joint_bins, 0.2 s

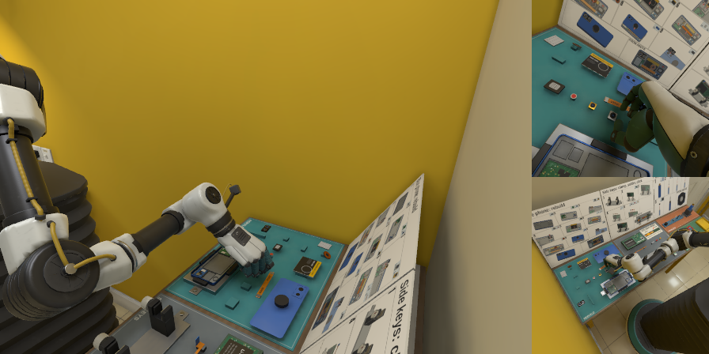R joints -20 39 112 -2 -84 104, 324 -484 26, 19 3 -98, 11 -99 -1, 9, tips 17 30 107, 18 64 108, 6 44 74, -9 40 66, -21 39 60. Torso joints 428. Base. Camera -161 -843 521, 77 52 -37, 56 -83 1

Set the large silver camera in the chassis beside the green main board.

128 128 127 128 129 128 22 128 128 128 128 128 128 128 128 128 128 128 128 128 128 128 128 128 128 128
